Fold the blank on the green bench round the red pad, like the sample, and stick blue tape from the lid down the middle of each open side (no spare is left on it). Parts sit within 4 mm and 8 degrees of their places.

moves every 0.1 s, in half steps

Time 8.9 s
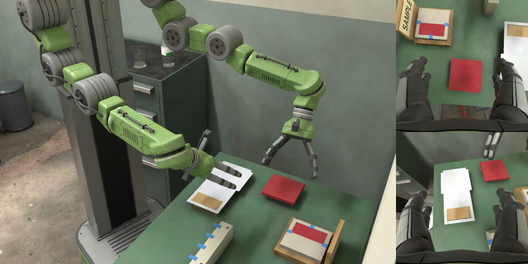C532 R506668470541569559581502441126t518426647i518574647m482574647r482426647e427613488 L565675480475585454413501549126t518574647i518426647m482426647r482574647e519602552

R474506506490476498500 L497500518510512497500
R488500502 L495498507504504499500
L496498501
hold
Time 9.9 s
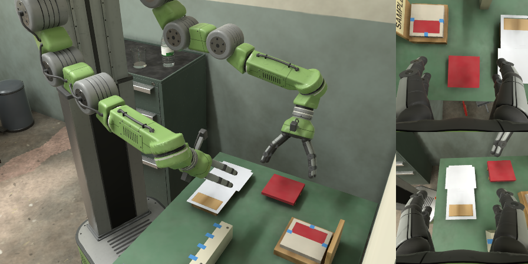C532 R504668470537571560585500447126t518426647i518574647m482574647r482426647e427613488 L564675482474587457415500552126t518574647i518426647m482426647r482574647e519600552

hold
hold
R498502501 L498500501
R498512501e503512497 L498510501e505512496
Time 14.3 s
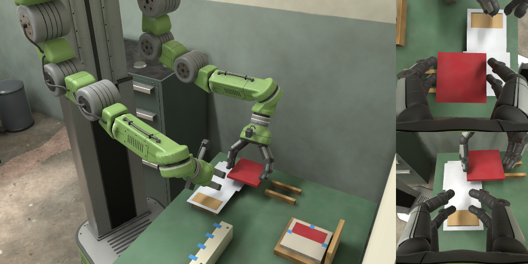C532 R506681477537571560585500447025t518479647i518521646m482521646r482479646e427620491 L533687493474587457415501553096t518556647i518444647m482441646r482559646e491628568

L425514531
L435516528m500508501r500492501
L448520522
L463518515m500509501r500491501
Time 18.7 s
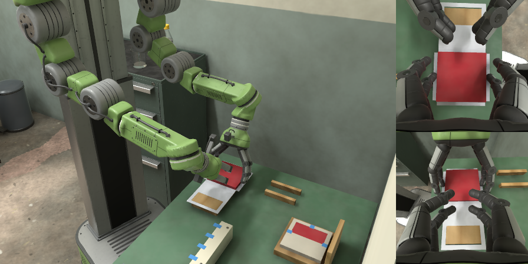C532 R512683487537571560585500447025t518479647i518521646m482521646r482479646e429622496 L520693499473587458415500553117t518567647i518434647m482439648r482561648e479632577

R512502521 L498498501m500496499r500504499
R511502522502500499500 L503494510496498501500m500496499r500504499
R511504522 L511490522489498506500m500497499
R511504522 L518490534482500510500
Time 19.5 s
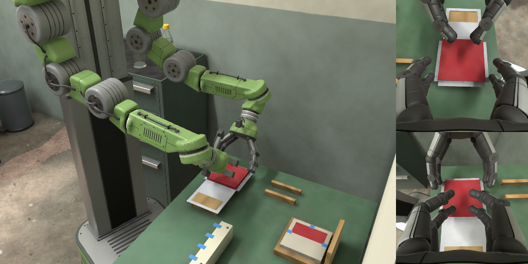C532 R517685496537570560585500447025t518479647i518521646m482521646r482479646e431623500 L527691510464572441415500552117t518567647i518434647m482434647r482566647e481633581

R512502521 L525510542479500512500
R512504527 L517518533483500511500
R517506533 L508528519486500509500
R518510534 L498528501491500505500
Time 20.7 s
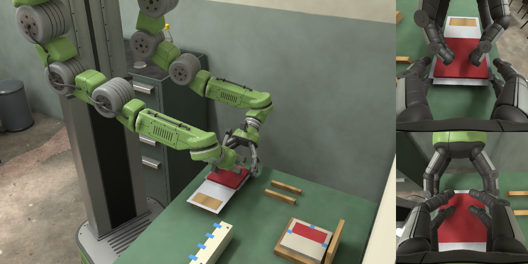C532 R524690506538570560585500447025t518479647i518521646m482521646r482479646e435624503 L526696510457557430415500552117t518567647i518434647m482433646r482566647e485636581

Rr500500501 L495482494m500501500
Rm500501501 L496486495
hold
hold
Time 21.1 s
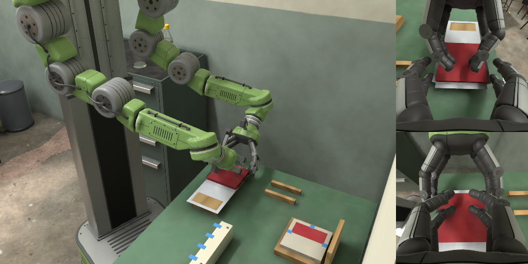C532 R524690506538570560585500447026t518479647i518521646m482521646r482479646e435624503 L526693509457557430415500552117t518567647i518434647m482434646r482567647e485636581

hold
Rm500502501 Lr500499500
Lt500496500i500503500r500499500
L497498500t500495500i500505500r500499500
L497496500r500500501
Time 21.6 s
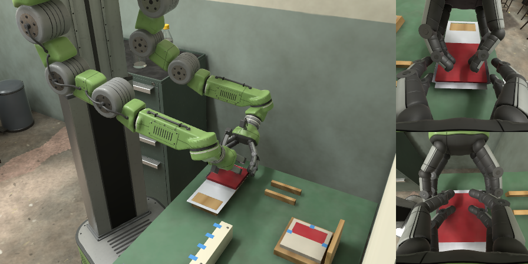C532 R524690506538570560585500447026t518479647i518521646m482520647r482479647e435624503 L526693509457557430415500552109t518563647i518437647m482433646r482566646e484636581

Lt500497500i500503500r500501500
Rr500501501 Lt500501500i500501500m500502500r500498500
Lt500493502i500515502m500517503r500482503
Rm500503500 Lt500478502i500536500m500538502r500461502
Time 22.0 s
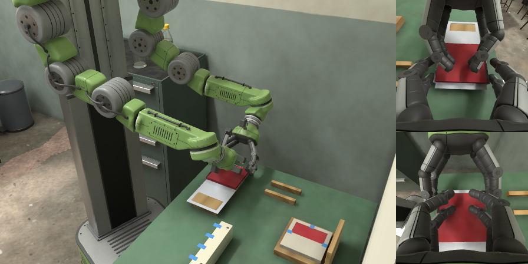C532 R524690506538570560585500447026t518479647i518521646m482521647r482479647e435624503 L526693509457557430415500552096t518558648i518446648m482439647r482561648e484636581

Lt500464499i500553493m500557495r500443495
Lt500472498i500541493m500552495r500450495
R496506501 Lt500522498i500466499m500497499r500504498
Ri500507502r500499500 Lt500536499i500445498m500491498r500509498
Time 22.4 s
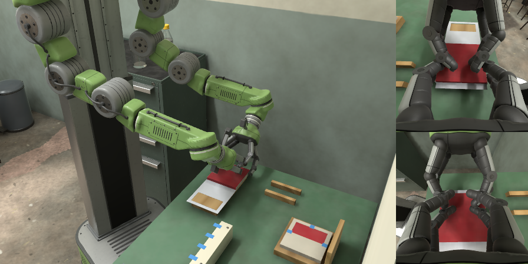C532 R524690506538570560585500447020t518480647i518515645m482523647r482480647e435624503 L526693509457557430415500552043t518534648i518476647m482441648r482559648e485635581

Rt500499500i500508502m500499500 L498500504t500536497i500439492m500491498r500510497
Ri500503501m500498500r500499500 L502498506497500500500t500513498i500472493m500492498r500509498
Ri500501500 L506498511496500501500i500499500m500498500r500502500
Ri500499500m500498500 L511500519493500504500i500511504m500501501r500499501
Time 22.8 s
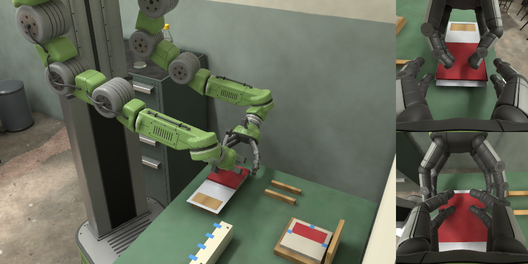C532 R524690505538570560585500447027t518479647i518522647m482522647r482479647e435624503 L527693510457555429415500552126t518567646i518425644m482431646r482568646e485636582

Rm500498500 L516500528488500507500t500499501i500511504
Rm500498500 L521502537486500509500t500499500
Rm500498500 L521504537486500509500m500501500r500499500
L514504523
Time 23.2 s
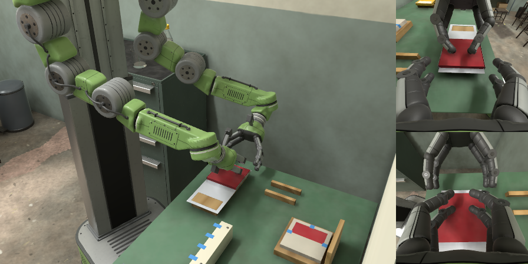C532 R524690505538570560585500447026t518479647i518521647m482521647r482478647e435624503 L531693518454545424415500552117t518566647i518433647m482434647r482566647e490636583

L504500507
L497498500
hold
hold
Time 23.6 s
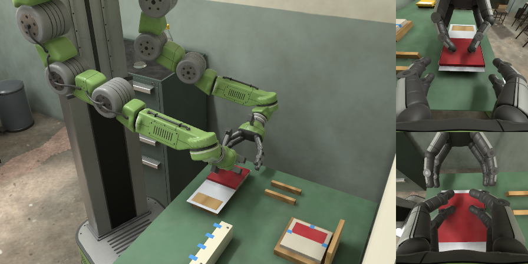C532 R524690505538570560585499447026t518479647i518521647m482521647r482479647e435624503 L532693518453546424415500552117t518566646i518433647m482434647r482566647e491636583

L498500501498500501500r500499500
L501510504491500505500t500495500i500506500m500506500r500494500
Rm500498499 L504520507486500509500t500489500i500511500m500512500r500488500
L501520504489500506500t500489500i500511500m500512500r500488500
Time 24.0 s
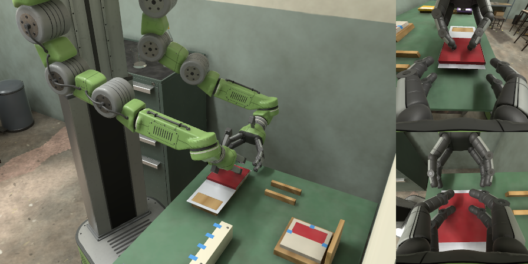C532 R524690506538570560585500447026t518479647i518521647m482521646r482479646e435624503 L532696519452538421415500552102t518559647i518441647m482442647r482558647e494637583

L496516495t500492500i500511500m500511500r500488500
Rm500501500 L488508486t500495500i500511500m500510500r500495500
Rr500500501 L486500483500500500500t500496500i500504500m500505500r500495500
L491492489t500494500i500504500m500504500r500496500
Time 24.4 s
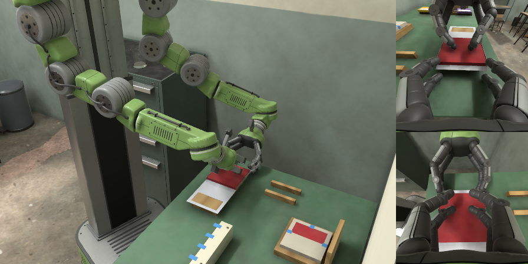C532 R524690506538570560585500447026t518479647i518521647m482521646r482479646e435624503 L530697516451537421415500552085t518551647i518451647m482452647r482550647e495638582

L496488495t500501500i500506500m500506500r500494500
L497484500t500489500i500525497m500524497r500476498
L497482500t500499500i500501500m500501500r500499500
L497484500t500491500i500507500m500506500r500493500
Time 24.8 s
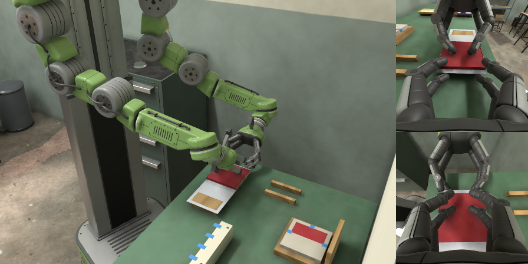C532 R524690506538570560585500447026t518479647i518521647m482521646r482479647e435624503 L530695516452538421415500552063t518545647i518465646m482466646r482536646e493637582

L497486497t500502500i500488501m500488501r500512501
L496490495t500501500i500493500r500511500
L495494494r500513500
Rr500499501 L492498494r500509499
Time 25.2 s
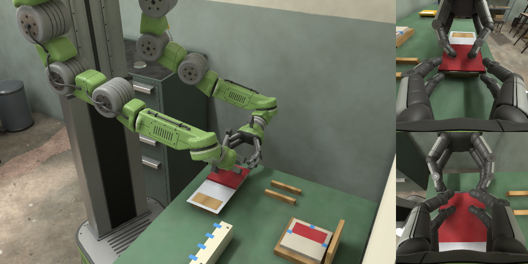C532 R524690506538570560585500447026t518479647i518521647m482521646r482479647e435624503 L530693515451537421415500552075t518546647i518455647m482455647r482548647e493637582

L493498495
hold
Lr500501500
Lr500499500
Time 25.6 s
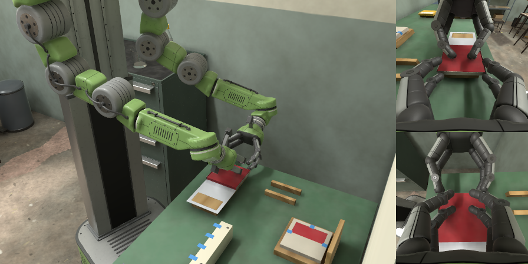C532 R524690506538570560585500447026t518479647i518521647m482521646r482479647e435624503 L529693514451537421415500552076t518546647i518454647m482454647r482551646e492637582

Lr500498500
Lr500497500
Rr500498501 Lr500496500
Lr500496500
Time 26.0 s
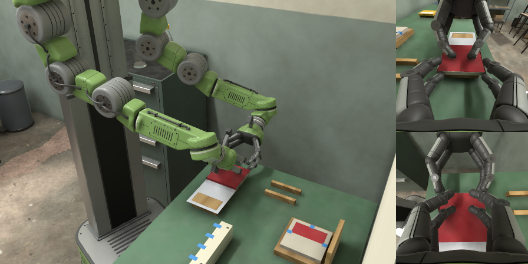C532 R524690506538570560585500447026t518479647i518521647m482521646r482479647e435624503 L529693514451537421415500552076t518546647i518454647m482454647r482549646e492637582

Lr500495501
hold
R494500499t500495500i500505500m500506501r500492501 L498496501502500499500r500496501
R493492498t500489500i500511500m500512501r500485500 L502490506505500496500
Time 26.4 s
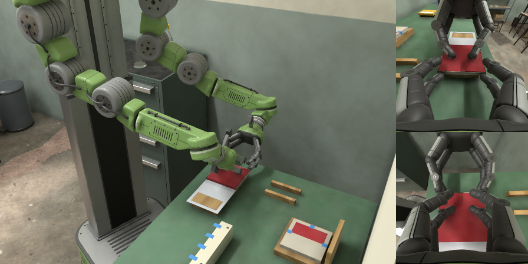C532 R524690505537571560585500447031t518476647i518523647m482523647r482477647e435624503 L530692515451538421415500553076t518546647i518454647m482454647r482546647e492636582

R484484484t500484500i500516500m500516500r500477499 L500482503508500494500r500498500
R472474463t500483500i500518500m500518500r500478499 L496470495514500491500r500500499
R462474445t500482500i500519500m500518500r500483500 L484474484514500491500r500501500
R455478433t500488500m500513500r500491500 L477488472511500494500
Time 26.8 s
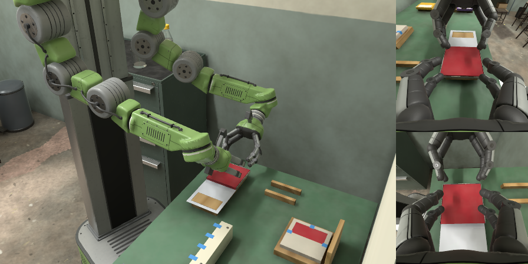C532 R518685497538570560585500447073t518455647i518544647m482544647r482452647e432623501 L528688513454548425415500552076t518546647i518454647m482454647r482545647e488634582

R453484427r500497500 L479502471507500496500
R452494423 L488506479
R450500422e488498461 L494508489e500500497
R449506423 L496510498
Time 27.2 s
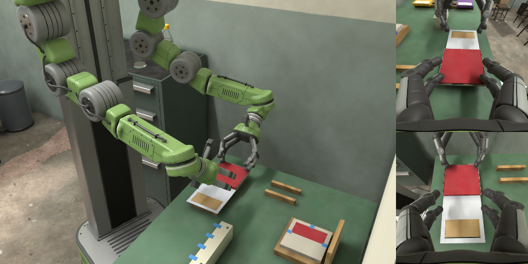C532 R508684480538570560585500447081t518451647i518549647m482548647r482451647e428622493 L527689509455550426415500552076t518546647i518454647m482454647r482546647e486634581

R450508427 L496508501
R452510430
R458516436
R467524447
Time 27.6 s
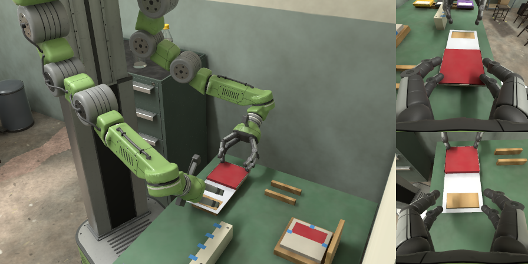C532 R498687466538570561585500447082t518451647i518549647m482548647r482451647e427620484 L526689509455550426415500552076t518546647i518454647m482454646r482546647e486634581

R479528465 Lr500501500
R490528485
R496520495 Lm500499500
R498508501e500516503 Le500500500
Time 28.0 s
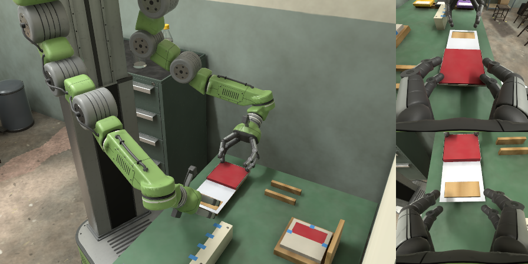C532 R496692462538570561585500447082t518451647i518549647m482548647r482451647e427621480 L527689509455550426415500552076t518546647i518454647m482454646r482546647e486634581

hold
hold
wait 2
Lm500498501
R500500500
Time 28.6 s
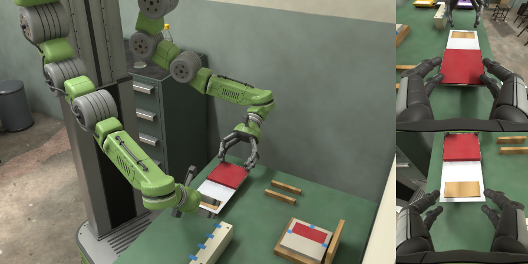C532 R497692462538570560585500447082t518451647i518549647m482548647r482451647e427623481 L527689509455550426415500552076t518546647i518454647m482454647r482546647e486634581

R502500499
hold
Lm500498500
hold
R498502501
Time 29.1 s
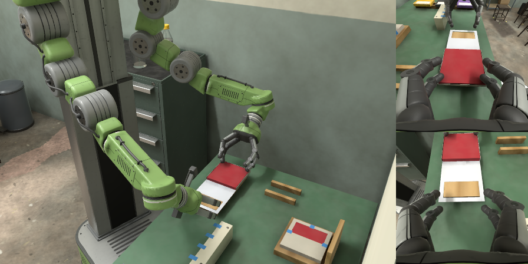C532 R497693462538570560585500447082t518451647i518549647m482548647r482451647e427622480 L527689509455550426415500552076t518546647i518454647m482454647r482546647e486634581

R500514503
R501526504
R504524507
R505518512
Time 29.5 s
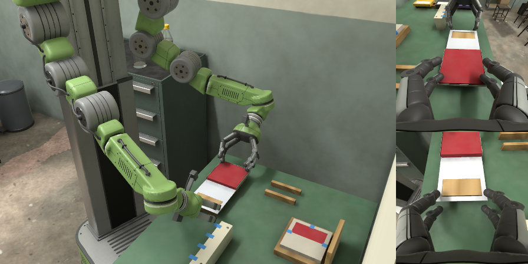C532 R497697463538570561585500447082t518451647i518549647m482548647r482451647e428623480 L527689509455550426415500552076t518546647i518454647m482454647r482546647e486634581

R507508515
R507498515 Lm500497500
R507484512e501498504 Le498512501
R505474512e496496511
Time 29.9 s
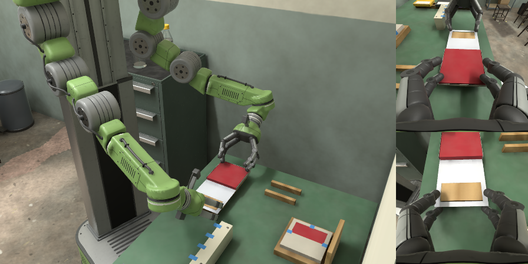C532 R499697465538570560585500447082t518451647i518549647m482548647r482451647e428624482 L526689509455550426415500552076t518546647i518454647m482454647r482546647e486635581

R506462513e494500515
R508454516e494496518 Le502500499
R511450522
R516444528
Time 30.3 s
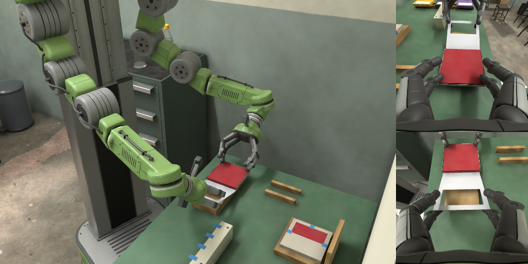C532 R501688469538571560585500447082t518451647i518549647m482548647r482451647e427623486 L526689509455550426415500552076t518546647i518454647m482454647r482546647e486635581

R519444536
R525444542
R530448548
R535452554
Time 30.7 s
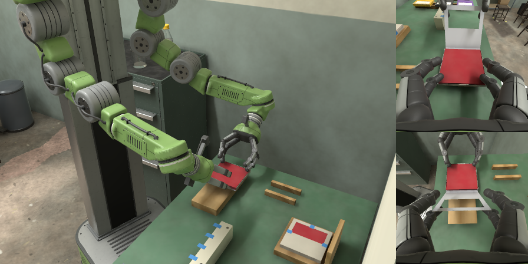C532 R506676477538571560585500447082t518451647i518549647m482548647r482451647e427621492 L526689509455550426415500552076t518546647i518454647m482454647r482546647e486635581

R537462563
R541474568
R542488569
R541500568
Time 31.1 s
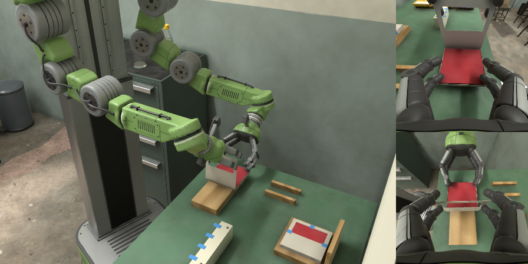C532 R514670489537571560585500447082t518451647i518549647m482548647r482451647e429620499 L526689509455550426415500552076t518546647i518454647m482454647r482546647e486635581

R534508560
R528514549 L497506503
R522522536 L502496509502500499500
R517526527 L513486515505500496500
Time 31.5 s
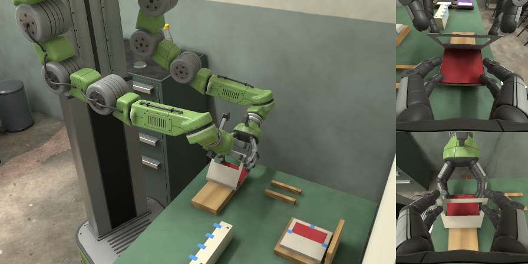C532 R522674502537571560585500447082t518451647i518549647m482548647r482451647e432622503 L527689509455550426415500552076t518546647i518454647m482453647r482546647e486635582

R511528519 L539476525509500495500m500499500
R503532513 L561474533514500491500m500501500
R497536505 L570478515517500489500m500502500
R493538495 L564482489521500488500
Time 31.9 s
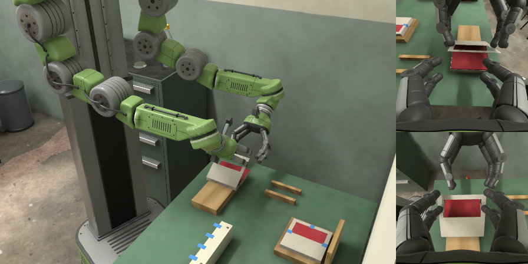C532 R524680505537570560585500447082t518451647i518549647m482548647r482451647e433624504 L537686514458557430415500552076t518546647i518454647m482452647r482547647e493631581

R489534483 L540486467519500489500
R481530474 L511492454517500489500
R476522468 L482502437511500491500
R475514466 L460508424506500495500
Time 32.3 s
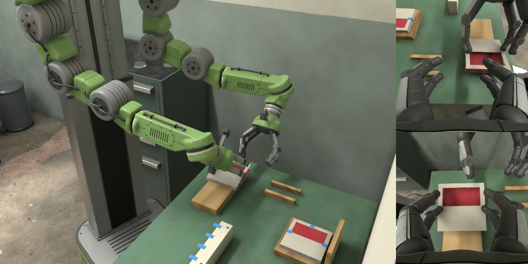C532 R521687500538570560585500447082t518451647i518549647m482548647r482451647e432626501 L543684505462570439415500552076t518546647i518454647m482453647r482547647e497629575

R482510478 L452514423
R492510494 L455516431
R498508501 L468518452
R498506504 L480516473499500498500
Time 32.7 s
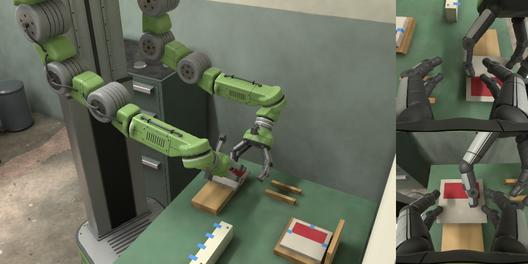C532 R519690497538570560585500447082t518451647i518549647m482548647r482451647e432626500 L534688490463571440415500552076t518546647i518454647m482453647r482547647e494630570

R498504504 L490514491
Rm500501500 L496510498
Lr500499500
hold
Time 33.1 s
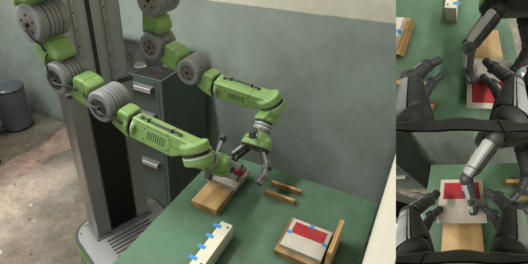C532 R519690497538570560585500447082t518451647i518549647m482549647r482451646e432626500 L533690489463571440415500552076t518546647i518454647m482453647r482547646e494631569

hold
R492494494t500505500i500495500m500495500r500506501
R486482483497500500500t500511500i500490500m500489500r500512501
R477466470489502496500t500511500i500489500m500488500r500512500 Lr500498501
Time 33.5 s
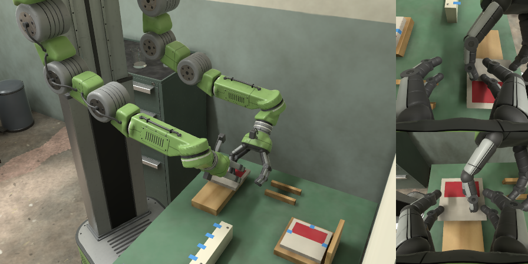C532 R518688496538571560585500447073t518456647i518545647m482545647r482456647e431626500 L534690489463571440415499552076t518546647i518454647m482453647r482548646e494631569

R468456459479504494500i500489500m500488500r500511500
R461458447472504492500t500509500i500488500m500488500r500512500 Lr500497501
R459464438468504490500t500511500i500488500m500488500r500512500
R461480428465506490500t500512500i500488500m500488500r500513500 Lr500497501
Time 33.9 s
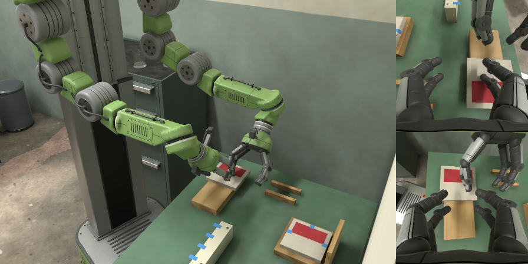C532 R511680484544578544583484446047t518468647i518531647m482530647r482470647e421628503 L533690489462571440415499552076t518546647i518454647m482453647r482547646e494631569

R466496422467506491500t500512500i500489500m500489500r500506500
R475504420470506492500t500506500i500494500m500495500r500506500
R482504422470506492500t500502499i500497499m500498499r500503499
R489506424471506493500t500507498i500490497m500490497r500512497
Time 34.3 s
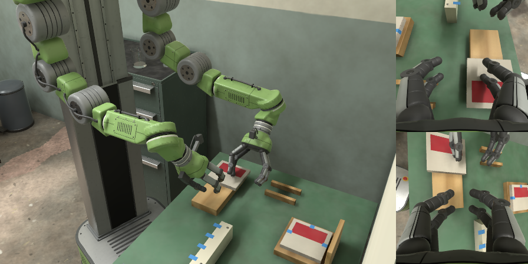C532 R505680467551583523579466448027t518478647i518522647m482522647r482478647e416631503 L533690489462571440415499552076t518546647i518454647m482453647r482547647e494631569

R494506430474504493500t500502500i500498500m500498500r500502500
R497508437479504494500t500505499i500493498m500494498r500506498 Lr500497500
R501508442481504495500t500498501i500503501m500503501r500496501
R502506446482504494500m500503501r500497501
